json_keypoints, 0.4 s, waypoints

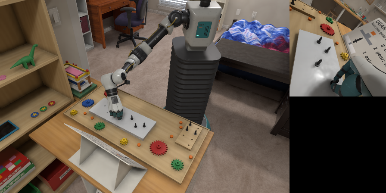R 521 -535 51, 4 1 -100, 93 36 4, 0, tips 16 35 124, 16 56 126, 6 45 63, -10 43 56, -22 42 51. Base. Camera 1316 -411 886, -76 2 -65, 2 100 1
{"arm": {"points": [516.4, -535.9, 170.6, 511.4, -538.6, 50.4, 530.2, -531.5, 51.1], "thumb": [15.6, 35.0, 124.2], "index": [16.4, 55.6, 125.9], "middle": [6.3, 44.7, 63.2], "ring": [-10.1, 43.4, 56.2], "little": [-22.1, 41.9, 50.9]}, "base": [0.0, 0.0, 0.000]}

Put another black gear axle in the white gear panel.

{"arm": {"points": [519.0, -522.3, 196.2, 508.7, -527.0, 75.7, 537.8, -515.7, 76.8], "thumb": [15.4, 29.1, 124.1], "index": [14.9, 64.7, 125.4], "middle": [6.3, 43.7, 68.3], "ring": [-10.0, 42.2, 60.5], "little": [-22.1, 40.7, 55.0]}}
